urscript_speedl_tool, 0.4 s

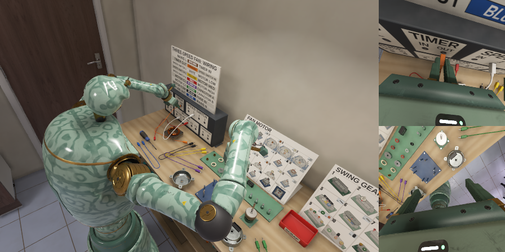R 188 621 524, 0 100 1, 17 1 -99, 110. L -53 772 1253, 51 77 39, 61 -1 -79, 11. Base. Camera 932, 2 60 80, 100 -4 0

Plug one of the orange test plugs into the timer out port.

speedl(in_tool([0.000, 0.000, 0.000, 0.00, 0.00, 0.00]), a=5) # right
rq_move(0) # right
speedl(in_tool([0.014, 0.002, 0.018, 0.01, -0.04, -0.01]), a=5) # left
rq_move(254) # left
set_base([0.000, 0.000, 0.000])
